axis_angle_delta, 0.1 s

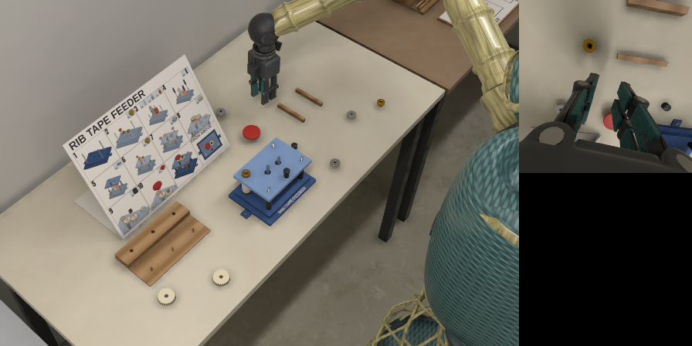R 792 -285 90, 0 0 -100, -93 36 0, 32. Base. Camera 154 985 1486, 28 -56 -78, -89 -46 0

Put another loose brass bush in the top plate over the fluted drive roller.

position: 1.5 -4.7 -1.4; rotation: -0.85 -0.53 0.06 0.5
base: 0.0 0.0 0.0
